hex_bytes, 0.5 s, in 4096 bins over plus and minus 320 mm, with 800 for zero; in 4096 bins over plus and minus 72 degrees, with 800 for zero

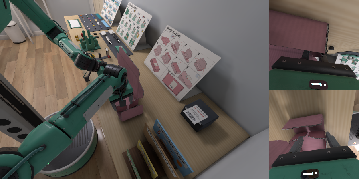R -31 515 366, 12 99 5, -89 13 -44, 77. L -109 528 617, 67 66 34, -46 1 89, 26. Base. Camera 569, 4 74 68, 100 -5 0

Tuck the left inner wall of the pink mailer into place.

80080080080080080051181F83381A7EB7FA818FFF800800800
